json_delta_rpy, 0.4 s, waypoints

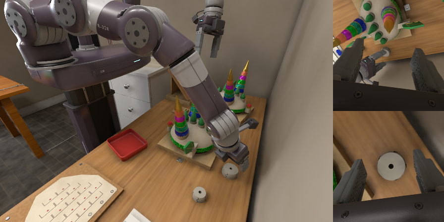R 591 28 830, 20 43 -88, 91 -42 0, 70. L 385 226 1128, 0 -26 -97, 54 82 -22, 70. Base. Camera 606 -400 1251, -48 71 -51, 84 54 -3

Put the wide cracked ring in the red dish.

{"right": {"position": {"x": 0.4, "y": -1.1, "z": -48.5}}, "left": {"position": {"x": 0.2, "y": 0.0, "z": 0.0}}, "base": {"forward": 0.1, "left": 0.1, "turn_left": 0.0}}
